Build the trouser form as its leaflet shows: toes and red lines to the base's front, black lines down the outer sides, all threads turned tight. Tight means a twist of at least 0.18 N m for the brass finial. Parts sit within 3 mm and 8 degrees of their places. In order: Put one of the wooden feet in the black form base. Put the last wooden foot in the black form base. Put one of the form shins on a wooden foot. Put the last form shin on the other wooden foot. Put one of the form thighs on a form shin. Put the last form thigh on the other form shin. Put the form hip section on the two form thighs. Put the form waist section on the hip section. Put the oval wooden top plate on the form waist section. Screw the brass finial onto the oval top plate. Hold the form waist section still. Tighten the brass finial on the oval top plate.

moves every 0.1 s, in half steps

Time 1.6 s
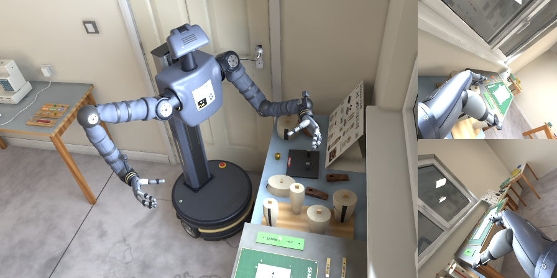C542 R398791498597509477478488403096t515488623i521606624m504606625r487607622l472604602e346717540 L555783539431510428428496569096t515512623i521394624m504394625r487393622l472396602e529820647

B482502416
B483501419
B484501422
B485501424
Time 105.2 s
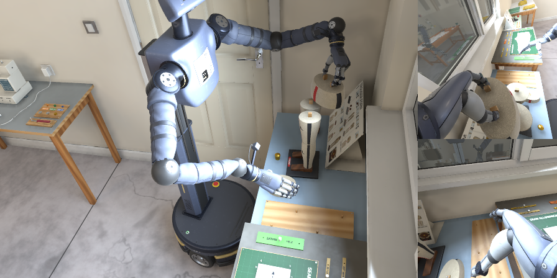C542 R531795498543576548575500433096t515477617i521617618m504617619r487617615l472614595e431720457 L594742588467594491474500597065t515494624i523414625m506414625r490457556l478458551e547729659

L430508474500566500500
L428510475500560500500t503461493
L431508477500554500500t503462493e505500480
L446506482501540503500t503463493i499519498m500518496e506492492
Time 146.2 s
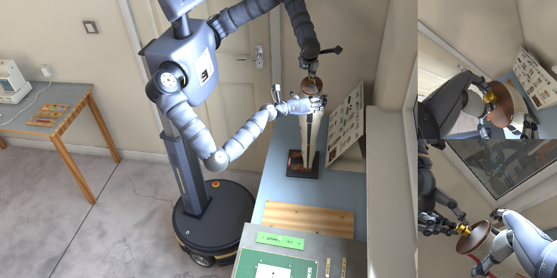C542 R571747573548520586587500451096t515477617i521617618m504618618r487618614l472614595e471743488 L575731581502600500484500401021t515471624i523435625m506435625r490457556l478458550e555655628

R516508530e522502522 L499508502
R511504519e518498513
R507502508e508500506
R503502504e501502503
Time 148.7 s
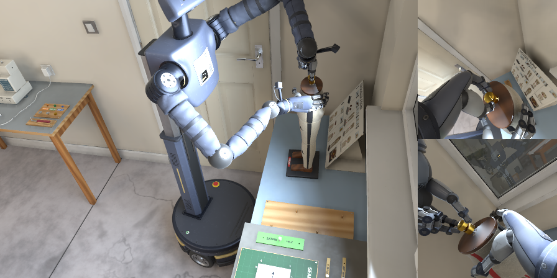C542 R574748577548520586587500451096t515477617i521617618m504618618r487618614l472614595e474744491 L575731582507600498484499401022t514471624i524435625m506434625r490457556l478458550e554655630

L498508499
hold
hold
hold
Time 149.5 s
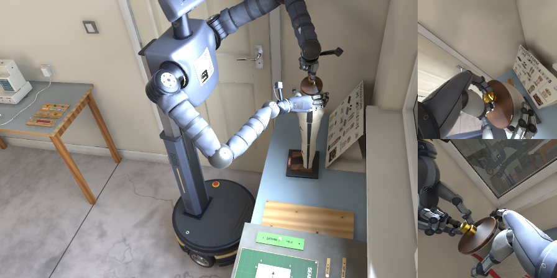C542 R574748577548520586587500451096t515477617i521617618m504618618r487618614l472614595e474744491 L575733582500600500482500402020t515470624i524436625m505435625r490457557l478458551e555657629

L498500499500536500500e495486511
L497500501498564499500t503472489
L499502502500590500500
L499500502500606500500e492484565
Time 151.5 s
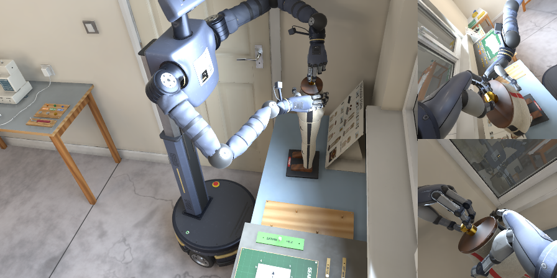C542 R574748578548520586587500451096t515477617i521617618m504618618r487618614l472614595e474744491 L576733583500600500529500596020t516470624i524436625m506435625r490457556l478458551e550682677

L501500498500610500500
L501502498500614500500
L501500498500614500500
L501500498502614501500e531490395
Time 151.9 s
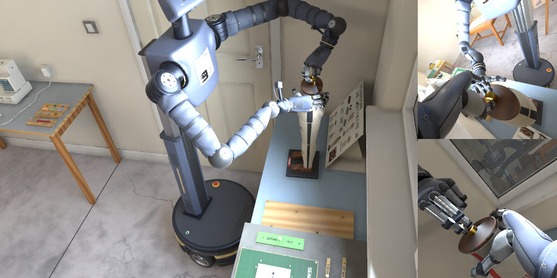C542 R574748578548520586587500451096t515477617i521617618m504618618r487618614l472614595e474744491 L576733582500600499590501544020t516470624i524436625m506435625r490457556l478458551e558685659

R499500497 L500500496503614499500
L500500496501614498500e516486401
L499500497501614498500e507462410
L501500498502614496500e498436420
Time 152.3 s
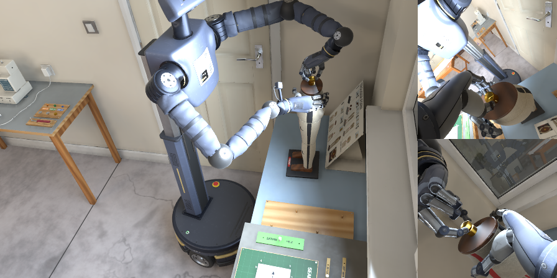C542 R574748577548520586587500451096t515477617i521617618m504618618r487618614l472614595e474744491 L576733582499600498593500464020t516470624i524436625m506435625r490457556l478458551e561681639

L500500500504610497500t501481494i498510497m500509496e491434433
L500500500504598497500t500495499i499502499m500502499e491454455
Rt500504503i500494504m500495504r500495504l500494504 L500500500502576496500t500501500i500499500m500499500e490458470
Rt500511507i500488507m500489507r500488507l500489508 L502502501501538498500t500502500i500498500m500498500
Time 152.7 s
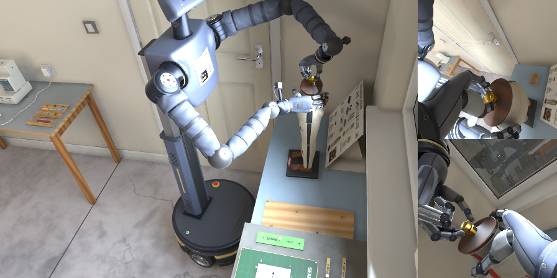C542 R574748577548520586587500451096t515479618i521614620m504615621r487616617l473609599e474744491 L575733582499600499554500416023t517472624i524434625m506434625r490457556l478458551e560670630

Rt500511506i500487507m500488506r500488506l500489508 L504502502503500499500t499503500i500497500m500497500
Rt500509504i500486504m500487503r500487503l500490506 L504502502503460499500t499505500i500496500m500496500r500501501l500500501
Rt500513502i500489501m500488501r500489501l499501499 L502500501501428498500i500496500m500496500r500502503l501502503e503506517
Ri500495500m500494500r500494500l499505497 L501500503501406498500i499497500r500504504l500501503
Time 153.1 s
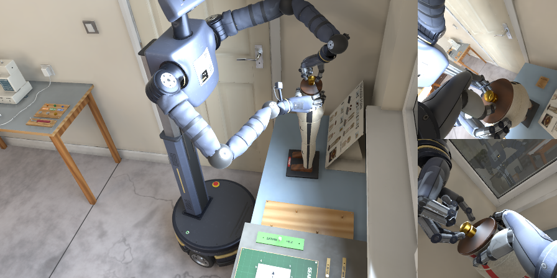C542 R574748577548520586587500451089t515493624i521596625m504598625r488600621l472602604e474744491 L576733581500600500580500440033t515477624i524429625m506429625r490458558l478460553e560670630

R500500504t500501500i500498500m500495500r500499500 L500498504501392498500i499499500r500502506l501502505e501504552
Rt500509502i500496501m500499500r500497501l500504498 L500500504500388500500i500501500l500500503
Rt500522503i500489501m500496500r500495501l500501499 L500498504498388499500i500501500m500501500l500500503e493500584
Rt501535502i500484501m500493500r500494501l500499501 L501500503498386499500r500500502l500500502
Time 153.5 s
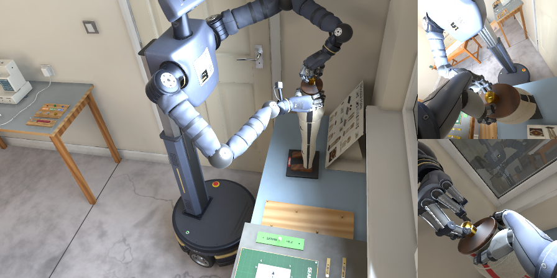C542 R574748577548520586587500451086t515495625i521595626m504597625r488601621l472606601e474744491 L576733582500600501599500517033t515477624i524429625m506429625r490460563l478460557e559671643

Rt501534501i500483501m500492500 L501498503498386499500r500500502e480510606
Rt501535500i500482501m500490500 L498498504498386499500r500500502
Rt501534500l500498501 L498498504498386499500l501500501e462494602
L499500502498388499500r500500501
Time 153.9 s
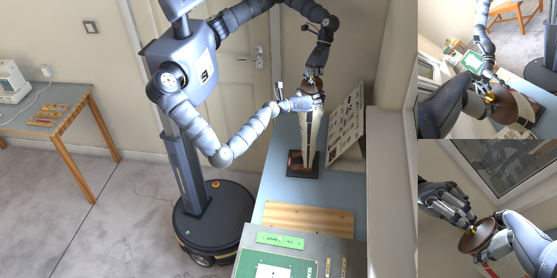C542 R574748578548520586587500452085t516496625i521595626m504597625r488601621l472604602e474744491 L576733583500600501553499585033t515477624i524429625m506429625r490460565l479460559e554672665

Rt500534500r500493501 L497500501498392499500e455474576
Rl500501499 L496498500498404499500
L496498498498416499500
L498500499500424500500
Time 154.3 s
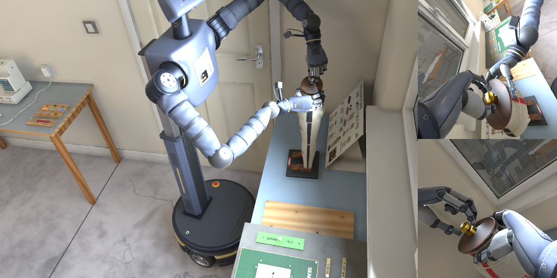C542 R574748578548520586587500451085t515496625i521595626m504597625r488600621l472604602e474744491 L575733583499600500488500599033t515477624i524429625m506430625r490460566l479460559e546666677

R500500500 L498500499500432500500e478440495
L498498499500438500500e484450492
L497498501500440500500e493478496
L497500501500438500500e504504496
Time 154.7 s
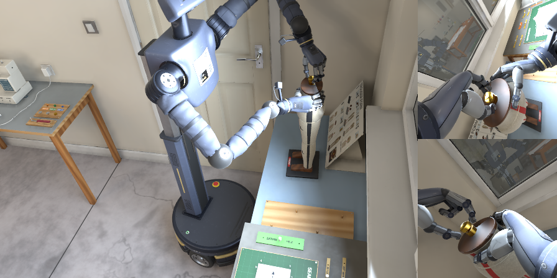C542 R574748577548520586587500451085t515496625i521595626m504597625r488600621l472605602e474744491 L575733583499600500446499584033t515477624i524429625m506430625r490460566l479460559e543657676

L500500500501432498500e515520492
L503500499501426498500e524530483
L502500496500414500500e534532463
L500500496500400500500
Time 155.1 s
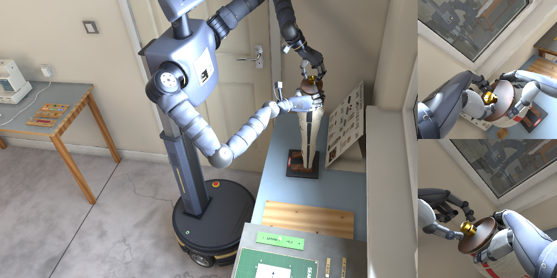C542 R574748578548520586587500451085t515496625i521595626m504597625r488600621l472605602e474744491 L575733582499600500408499540033t515477624i524429625m506430625r490460566l479460559e547662672

L500500496500390500500
L500498496501388498500
L499500497503386499500e527480384
R500500500 L498502499502386501500e518484388
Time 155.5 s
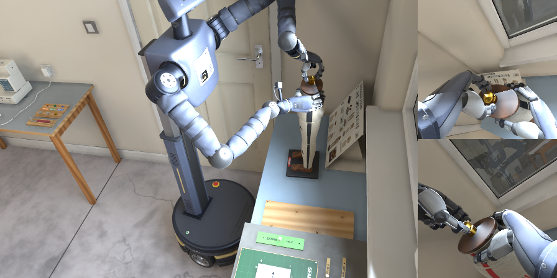C542 R574748577548520586587500451085t515496625i521595626m504597625r488600621l472605602e474744491 L575733582500600499408500460033t515477624i524429625m506430625r490460566l479460559e554659652

L500502500502386501500e511488398
L500500500502386501500
L500500500501394503500t500493500i500508500m500508500e507510429
L500500500501408503500t500497500i500501500m500501500e501502445
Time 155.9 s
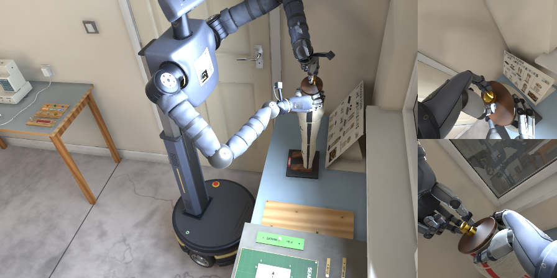C542 R574748577548520586587500451085t515496625i521595626m504596625r488600621l472605602e474744491 L576733582500600499464500407027t516474624i524433625m506432626r490460566l479460559e556659634

L500500500502436501500t500488498i499504499m500505498r500500498l500500499e495490462
L498500499t501480493i499508497m500509495r500500497l500500497
L498500499499498502500t503474490i498513496m499513495r500500497
Rt499533500m501491500l500501500 Lt503477491r500500497l501500498
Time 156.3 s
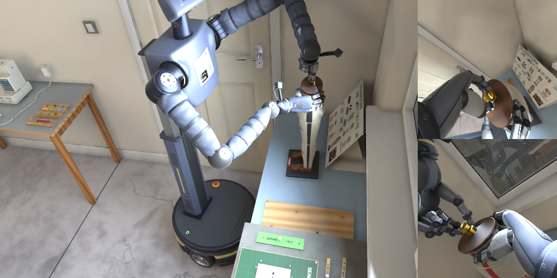C542 R574748577548520586587500451085t515496625i521595626m504596625r488600621l472605601e474744491 L575733582500600500482500402021t515469623i523433625m506433624r490460563l479460557e556658629

Lt503476491i498515496m500515495r500500497l501499498
L500498500500500500500t503475491m500515495r500500497l500499498
Rm500491500l500498501 Lr500500497l500500498
Lt502474490r500499497l500500498
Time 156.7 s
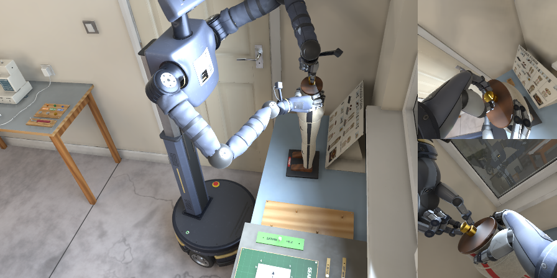C542 R574748577548520586587500451085t515496625i521595626m504596625r488600621l472604602e474744491 L575733582500600500482500402020t516469623i524434625m506434625r490460559l479460554e556658629

Lt502480493i498511497m500511496l500499498
Rl500501499 L498498504t501483494i499509497m500509496r500499498l500499498
L498498504499518497500t501486496i499508498m500508497l500499498
L499498502501548498500t501488496r499499499
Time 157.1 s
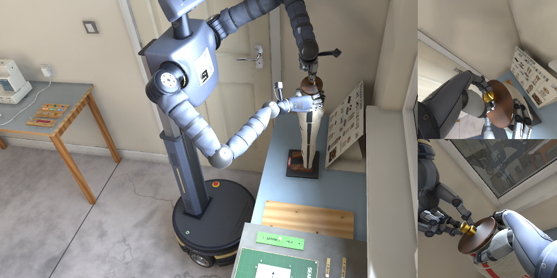C542 R574748577548520586587500451085t515496625i521595626m504596625r488600621l472605601e474744491 L575733582501600500472500404021t516470624i524434625m506434625r490459557l478458551e555657630

L499498502500576500500t500489497i499507499m500506498e492480534
R499500502 L499498502500598500500t499490497i499506498r500499499
L498498504500608500500m500505498r500498499
R499500502 L499500502500612500500t499490497i499505498e487492588
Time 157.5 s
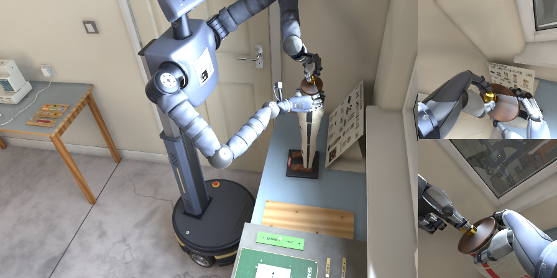C542 R574748577548520586587500451085t515496625i521595626m504596625r488600621l472605601e474744491 L575733582500600500416500446022t516471624i524434625m506434625r490457556l478458551e554654641

L499500502500612500500t499491497e486510603
L497498501500612500500t499491498m501504499e487538619
L499498502500610500500i499504500
L501498503500610500500
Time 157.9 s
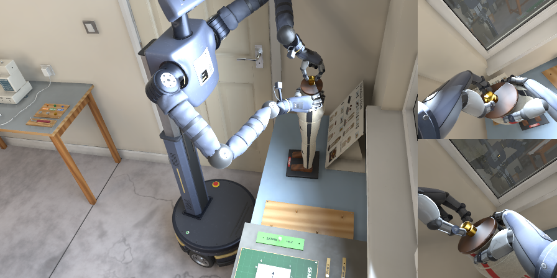C542 R574748577548520586587500451085t515496625i521595626m504596625r488600621l472605601e474744491 L575733582500600501403500525022t516471624i524434625m506434625r490457556l478458551e551660663

L501498503498602499500i499504499e466532590
L500500500498590499500
R500500500 L500500500499580502500
L502500501499576502500
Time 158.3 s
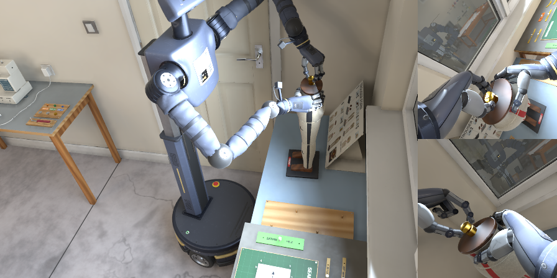C542 R574748577548520586587500451085t515496625i521595626m504596625r488600621l472605601e474744491 L575733583500600501438499578022t515471624i523434625m506434625r490457556l478458551e545666678

L502500501500574500500e496534521
L502498501500574500500e506554514
L502498501500576500500e514564503
L502500501500580500500e519560489
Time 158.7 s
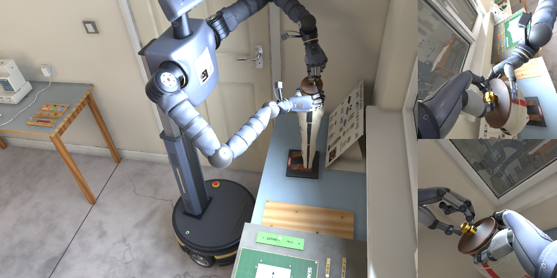C542 R574748577548520585587500451085t515496625i521595626m504596625r488600621l472605601e474744491 L575733583500600501488499599022t515471624i523434625m506434625r490457556l478458551e546676681

L500500500500586500500e525550472
L501500498500596500500
L501500498500606500500
L502500496500614500500
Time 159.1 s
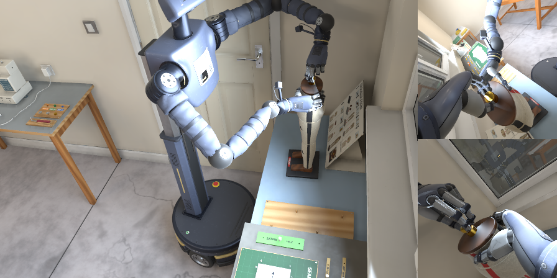C542 R574748577548520585587500451085t515496625i521595626m504596625r488600621l472605601e474744491 L576733583501600500556500583022t516471624i523434625m506434625r490457556l478458551e553684672

L499500497502616501500e541502400
L499500497502614501500
L499498497503614499500e528488395
R500500500 L499498497503614499500
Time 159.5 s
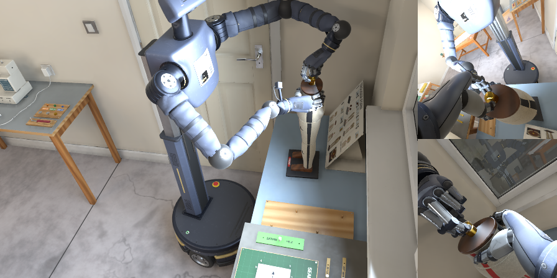C542 R574748577548520586587500451085t515496625i521595626m504596625r488600621l472605601e474744491 L576733582500600499599500515022t516471624i523434625m506434625r490457556l478458551e560684651

L499498497504614497500e512470405
Rt500532500l500501500 L499500497504614497500e501442413
L499498497504614497500t499492498i500503500m500503499e493430425
L498498499504602497500t499497499i500501499m500501499e491448446
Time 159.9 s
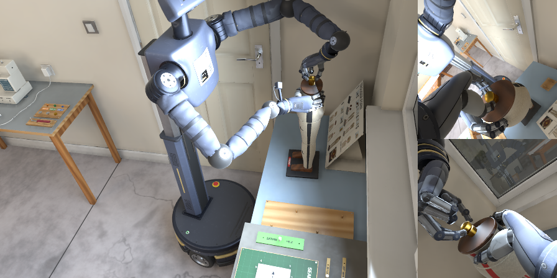C542 R574748577548520586587500451085t515496625i521595626m504596625r488600621l472606601e474744491 L576733582500600499579499438022t517471624i524433625m507434625r490457556l478458551e561675634

Rl500498501 L500498500504586497500t500501500i500500499m500499500e492464467
L501498503503554499500t499502500i500499500m500498500e493470479
L501500503503516499500t499503500i500498500m500497500
L501500503501474498500t499503500i499498500m500497500e498490499
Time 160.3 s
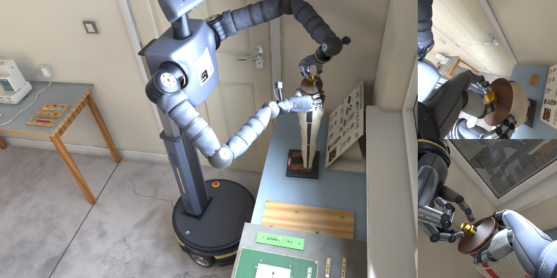C542 R574748577548520586587500451085t515496625i521595626m504596625r488600621l472604602e474744491 L575733582499600500558500419028t517474624i524431625m507431625r490457556l478458551e559670630

Rt501532500l500501499 L502500501501440498500
L504498502501414498500t500502500i500499500r500501502l500501501
L503502504500398500500t499502500m500499500r500502504l500502504e503514547
L502500505500390500500r500503505l500501503
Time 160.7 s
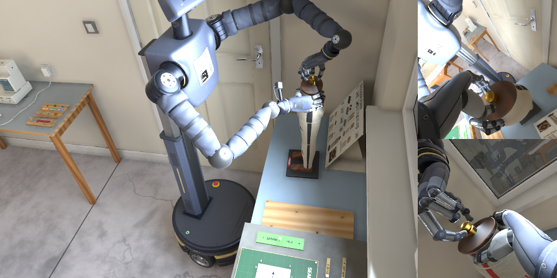C542 R574748577548520586587500451085t515496625i521595626m504596625r488600621l472605601e474744491 L576733582500600500596500470032t516476624i523430625m507430625r490459559l478460553e560671635

R499500502 L500498504500388500500r500501506l501501505
R499500502 L498498504498388499500r500500504e488504595
L499500502498388499500r500499503l500500503
L498500504498386499500r500500502l500500502e470490604
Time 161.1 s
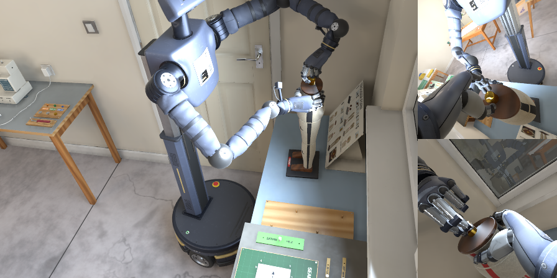C542 R574748577548520586587500451085t515496625i521595626m504596625r488600621l472605601e474744491 L576733582501600501587499550032t515477624i523430625m507429625r490459564l478460558e558672653

L498500504498386499500
L498498504498388499500r500501501
L497498501498390499500r500501501l501500501
L497498501498400499500
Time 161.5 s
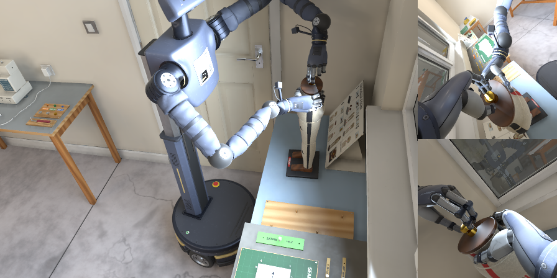C542 R574748578548520586587500451085t515496625i521595626m504596625r488600621l472605601e474744491 L576733583500600501523499597032t515477624i523430625m507429625r490460566l479461559e550670672

L498498499498414499500e466466541
L498500499498424499500
L496500498499430497500e475440501
L496500498498436499500e481446493
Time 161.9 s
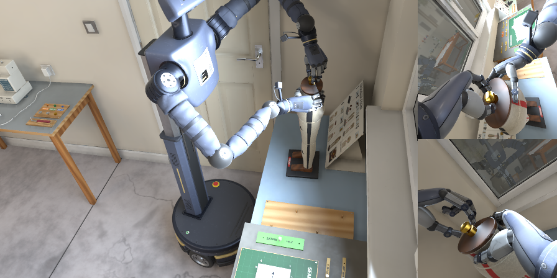C542 R574748577548520586587500451085t515496625i521595626m504596625r488600621l472605601e474744491 L575733583501600500469500595032t515477624i523430625m507429625r490460566l479461559e544661677

L498498499500440500500e490468493
L497500501500440500500e500496496
L500500500500434500500e512516495
L501498498500426500500e522530487
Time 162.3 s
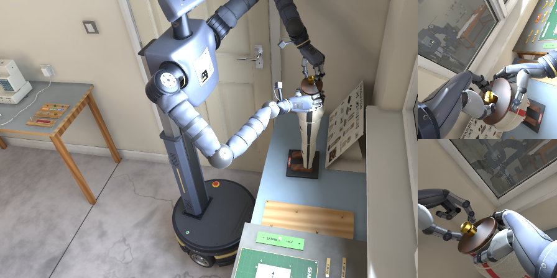C542 R574748577548520586587500451085t515496625i521595626m504596625r488600621l472605601e474744491 L575733583500600500430500571032t515477624i523430625m507429625r490460566l479461559e544659676

L501498498500418500500e531534473
L499500497500406500500e539522446
L500500496500394500500
L500500496501388498500
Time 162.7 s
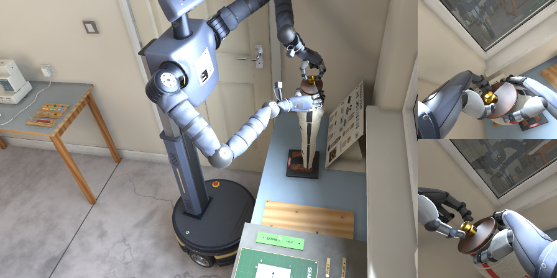C542 R574748578548520585587500451085t515496625i521595626m504596625r488600621l472605601e474744491 L575733582500600499400500508032t515477624i524430625m507429625r490460566l479461559e551663666

L499500497501386498500e530476383
L499500497502388501500
R500500500 L500500500502388501500e513482395
L500502500502386501500
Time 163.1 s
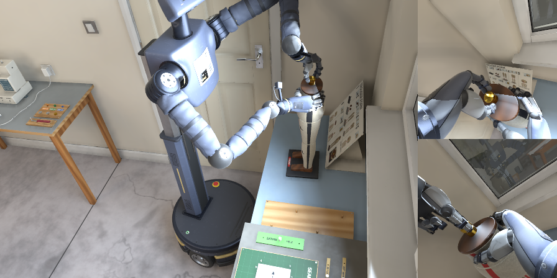C542 R574748577548520586587500451085t515496625i521595626m504596625r488600621l472605601e474744491 L575733582501600499426500433032t515477624i524430625m507429625r490460566l479461559e556659643

L500500500502388501500t500496500i500503500m500505500e506504422
L498502499501402503500t500493500i500507500m500507500e498496436
L500500500500424500500t500496499i500501500m500501499
L500498500500460500500t500493499i500501500m500502499r500500497l500500498e497494479
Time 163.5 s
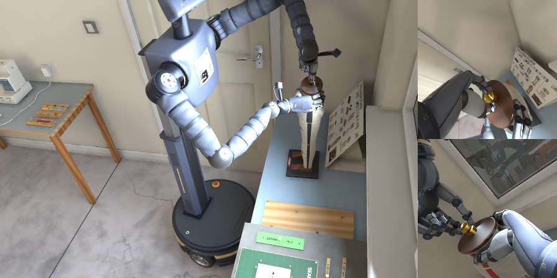C542 R574748577548520586587500451085t515496624i521595626m504596625r488600621l472605601e474744491 L575733582501600500481500402025t515472624i524433625m507432625r490460566l479461559e556659630

L499500502499490502500t501491497i499502499m499504498
Lt501496499i499502499m500503499r500500497l500500497
L500500500500502500500t501495499i499504499m500504499r500500497
Lr500500497l501500498
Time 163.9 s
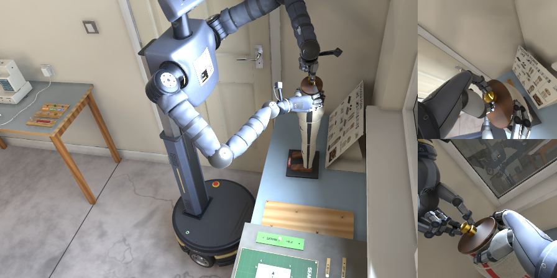C542 R574748577548520586587500451085t515496624i521595626m504596625r488600621l472605601e474744491 L575733582500600500481500402023t515471624i523433625m506433625r490460562l479460556e556658629

Lr500500497l501499498
Li500503500r500500497l500499498
hold
R499500502 L497500501t500495499r500499498l500500498
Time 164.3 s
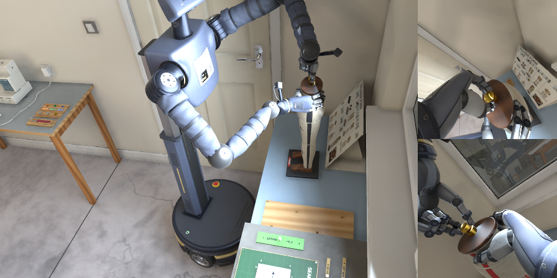C542 R574748577548520586587500451085t515496624i521595626m504596625r488600621l472605601e474744491 L575733582500600500481500402023t515471624i524433625m506433625r490460559l479459554e556658629

L497500501500508500500
R498500499 L498500499500536500500
L498500499499566502500r499499499l500499499
L497500501500590500500e492482547
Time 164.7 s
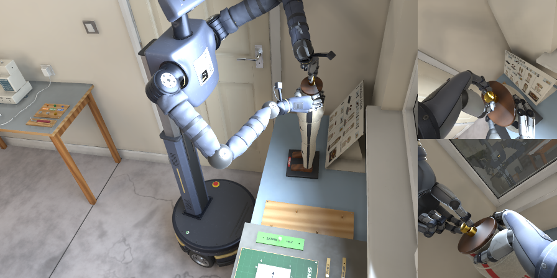C542 R574748577548520586587500451085t515496625i521595626m504596625r488600621l472605601e474744491 L575733582500600500450500413023t516471624i524433625m506434625r490459557l478459552e555657633

L499500502500606500500
L499500502500612500500t500493498r500498499
L499500502500612500500t500492498i500504499e486500594
L499500502500612500500t500491498m500504499l500500499
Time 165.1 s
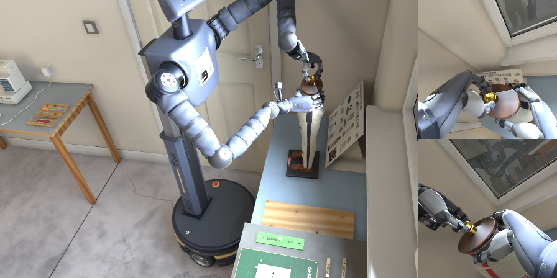C542 R574748577548520586587500451085t515496625i521595626m504596625r488600621l472605601e474744491 L575733582500600500403500477022t516471624i524434625m506434625r490457556l478459552e553655649

L497500501500612500500e482542616
L497500501500610500500t500490498i499505499m500505499
L499500502500606500500t500491498
L502500501498596499500
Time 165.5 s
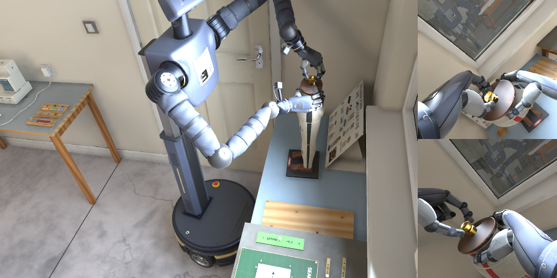C542 R573748577548520585587500451085t515496624i521595626m504596625r488600621l472605601e474744491 L575733583500600501415499553022t515471624i524434625m506434625r490457556l478459551e549664672

L500500500499586502500
L500500500499580502500e483516534
L500500500500576500500
L502500501498574499500e500536513
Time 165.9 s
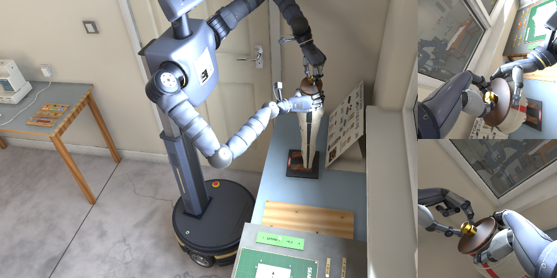C542 R573748577548520586587500451085t515496624i521595626m504596625r488600621l472605601e474744491 L575733583500600501457499590022t515471624i524434625m506434625r490457556l478459551e545668680

Rt500532501m499491501r501493501l500501500 L502500501498574499500e510558507
L502500501500580500500t500491498m500504499
L500500500500586500500t500490497
Rm500491500l500498501 L499500497500594500500t500493498i500504499m500503499
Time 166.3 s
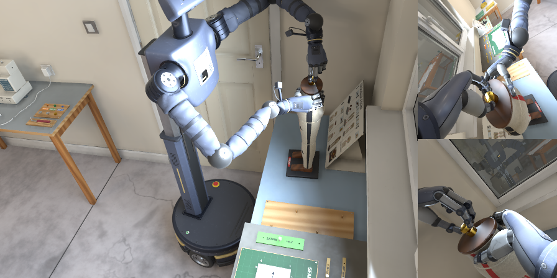C542 R574748577548520585587500451085t515495625i521595626m504596626r488600621l472606601e474744491 L575733583500600501515499599022t516471624i524434625m506434625r490457556l478459551e548677678

L499500497500604500500t500492498m500504499
L502500496500610500500t500491498i499505499
L501500498499614502500t500490497e541504406
L499500497500614500500
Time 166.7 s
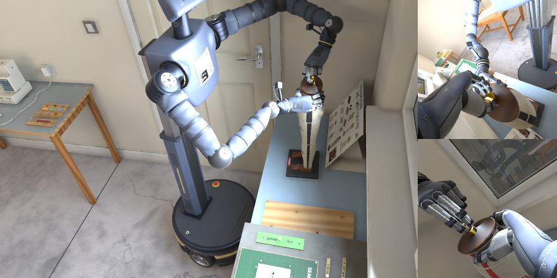C542 R574748577548520585587500451085t515495625i521594626m504596626r488600621l472605602e474744491 L576733583500600499582501558022t516471624i524434625m506434625r490457556l478459551e556681663

Rl500501499 L499500497501614498500t499490497
L499500497503614499500e523500397
L499500497503614499500
L499500497503614499500e506474413
